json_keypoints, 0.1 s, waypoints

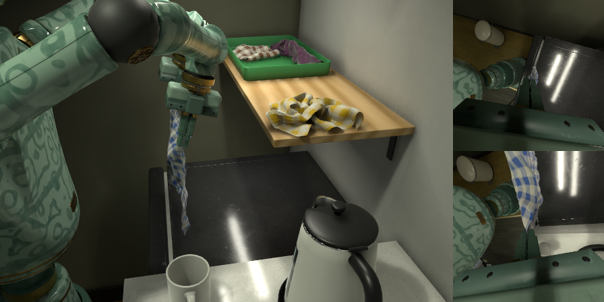R 407 -12 291, -29 -7 -95, 96 -2 -29, 2. L 406 212 291, -29 17 -94, 96 5 -28, 2. Base. Camera 348 -768 679, 18 86 -48, 98 -21 -1
{"right": {"points": [442.4, -3.4, 405.1, 396.6, -11.6, 293.9, 417.5, -12.1, 287.5]}, "left": {"points": [440.2, 191.7, 404.3, 416.2, 212.7, 288.1, 395.4, 211.7, 294.3]}, "base": [0.0, 0.0, 0.000]}

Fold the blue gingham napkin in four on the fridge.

{"right": {"points": [455.5, -6.8, 401.6, 414.9, -15.5, 288.3, 438.7, -16.1, 282.5]}, "left": {"points": [446.1, 195.2, 400.4, 428.3, 216.2, 283.1, 408.9, 215.4, 287.6]}, "base": [0.2, 0.0, 0.000]}
